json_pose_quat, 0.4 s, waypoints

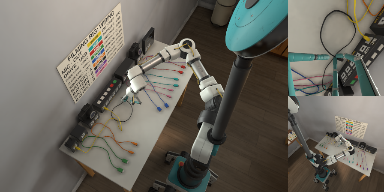R 623 -139 55, 37 0 -93, 93 -1 37, 15, tips 0 -29 167, 6 2 199, -6 0 199. Base. Camera 146 500 1367, 25 -47 -85, -88 -47 0
{"arm": {"position": [0.623, -0.139, 0.055], "rotation": [0.135, 0.698, 0.690, 0.134], "gripper": 0.015, "thumb": [0.000, -0.029, 0.167], "index": [0.006, 0.002, 0.199], "middle": [-0.006, 0.000, 0.199]}, "base": [0.000, 0.000, 0.000]}

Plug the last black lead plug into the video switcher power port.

{"arm": {"position": [0.630, -0.140, 0.053], "rotation": [0.139, 0.695, 0.692, 0.138], "gripper": 0.028, "index": [-0.016, -0.003, 0.190], "middle": [0.016, -0.003, 0.190]}}
